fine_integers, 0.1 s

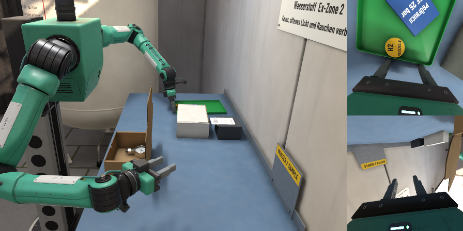R 454 -453 178, 70 71 -5, -71 70 0, 44. L 481 393 22, 15 2 -99, 14 -99 0, 78. Base. Camera 466 -1161 647, 1 92 -40, 100 -1 2
45386,-45288,17763,-6343,15257,6115,4394,48053,39337,2156,-31199,-2163,-2338,7835,0,0,0

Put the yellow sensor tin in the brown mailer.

45384,-45267,17773,-6343,15249,6115,4394,48239,39199,2318,-31176,-2300,-2441,7836,4,-2,0
